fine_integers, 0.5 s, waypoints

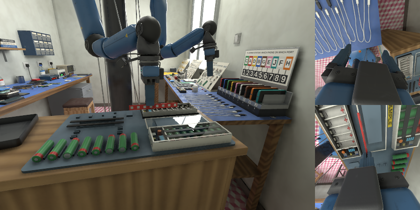R 501 -77 947, 1 0 -100, 95 -33 1, 3. L 379 360 1008, 13 6 -99, 65 -76 4, 94. Base. Camera 926 -296 1102, -81 48 -33, 51 86 1
50091,-7660,94659,25558,18238,161,257,37939,35978,100758,-29280,-10873,-2298,9400,0,0,0

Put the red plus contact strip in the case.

49819,1977,93538,25577,18411,290,0,37942,35988,100748,-29288,-10875,-2296,9400,10,2,1
